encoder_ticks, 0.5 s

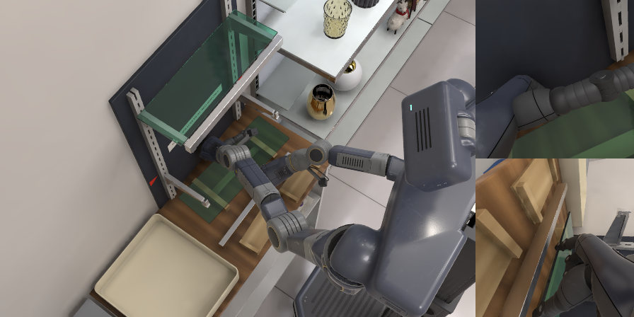R joints -51 0 36 78 42 -33 -108, 492 -40 843, 67 -7 -74, 14 99 3, 69, tips 16 -12 123, 21 106 124, 6 37 69, -9 35 63, -20 35 60. L joints -18 44 -16 27 -4 -31 32, 653 -26 842, 6 -12 -99, -99 10 -7, 38, tips 122 -4 41, 21 -57 125, 4 -57 125, -12 -57 122, -27 -68 109. Torso joints 726. Base. Camera 29 594 2528, 30 -34 -89, -81 -58 -5
1468,2043,2457,2939,2531,1673,818,69,16,-12,123,21,106,124,6,37,69,-9,35,63,-20,35,60,1844,2551,1867,2361,2006,1697,2417,38,122,-4,41,21,-57,125,4,-57,125,-12,-57,122,-27,-68,109,726,0,0,2048

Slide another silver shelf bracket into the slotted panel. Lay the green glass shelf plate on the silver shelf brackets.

1508,2109,2483,2840,2575,1671,698,69,15,-12,123,21,106,124,6,37,69,-10,34,63,-19,35,59,1834,2578,1880,2281,2055,1706,2372,38,122,-2,40,21,-57,125,4,-58,125,-12,-57,122,-24,-68,109,726,0,0,2048
